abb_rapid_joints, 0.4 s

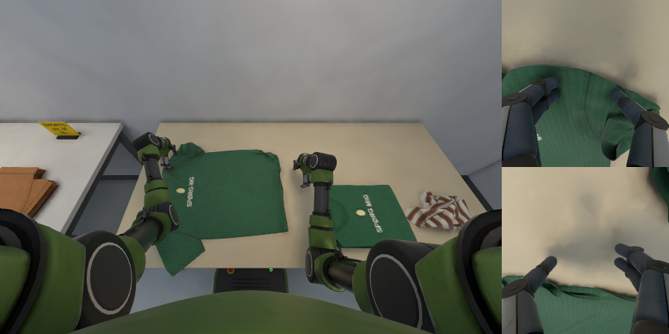R joints 7 2 107 17 -73 154, 536 -244 838, 0 0 -100, -94 -33 0, 85, tips 0 -52 145, 12 51 147, -12 51 147. L joints 23 25 73 20 -63 148, 646 428 819, -1 0 -100, 100 -8 -1, 74, tips 0 46 145, 12 -45 146, -12 -45 147. Torso joints 614. Base. Head 0 57. Camera 103 0 1606, 54 0 -84, 0 -100 0
T_ROB_R: MoveAbsJ [6.7,2.5,107.1,16.9,-73.0,154.5], vmax, fine, tool0;
T_ROB_R: g_MoveTo 85.4;
T_ROB_R: Set_thumb [0.0,-51.6,145.4];
T_ROB_R: Set_index [11.5,50.7,146.6];
T_ROB_R: Set_middle [-11.5,51.0,146.6];
T_ROB_L: MoveAbsJ [23.3,25.4,72.7,19.8,-63.3,148.4], vmax, fine, tool0;
T_ROB_L: g_MoveTo 73.6;
T_ROB_L: Set_thumb [0.0,45.7,145.4];
T_ROB_L: Set_index [11.5,-45.0,146.4];
T_ROB_L: Set_middle [-11.5,-45.1,146.5];
Set_torso [613.9];
Set_base [0.0,0.0,0.0];
Set_head [0.1,57.4];

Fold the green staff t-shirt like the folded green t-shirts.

T_ROB_R: MoveAbsJ [3.9,2.6,107.5,23.4,-77.3,144.0], vmax, fine, tool0;
T_ROB_R: g_MoveTo 50.1;
T_ROB_R: Set_thumb [0.0,-32.4,145.4];
T_ROB_R: Set_index [11.5,31.8,146.5];
T_ROB_R: Set_middle [-11.5,32.1,146.5];
T_ROB_L: MoveAbsJ [23.4,25.3,72.7,20.1,-63.1,148.2], vmax, fine, tool0;
T_ROB_L: g_MoveTo 73.3;
T_ROB_L: Set_thumb [0.0,45.9,145.4];
T_ROB_L: Set_index [11.5,-44.9,146.7];
T_ROB_L: Set_middle [-11.5,-45.7,146.6];
Set_base [-0.1,0.0,0.0];
Set_head [-0.1,57.5];
